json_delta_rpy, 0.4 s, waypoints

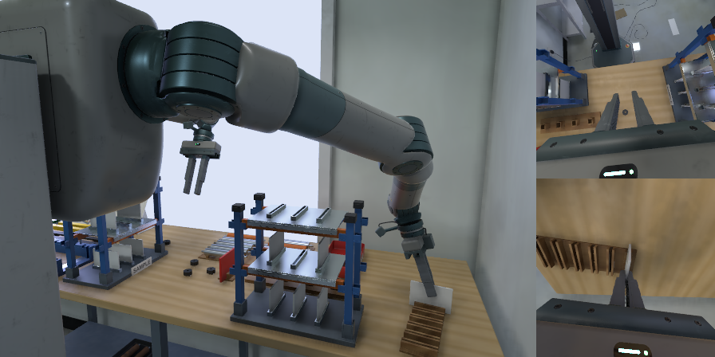R 672 -592 861, -6 -34 -94, 99 -16 0, 4. L 617 139 1109, -43 0 -90, -1 100 1, 30. Base. Camera -373 -507 1342, 92 35 -17, 36 -93 0

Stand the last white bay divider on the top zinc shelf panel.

{"right": {"position": {"x": -2.4, "y": 2.2, "z": 55.7}, "grip": 0.00}, "left": {"position": {"x": 0.0, "y": -0.2, "z": -0.1}, "rotation": {"roll": 0.0, "pitch": 0.1, "yaw": 0.0}}}
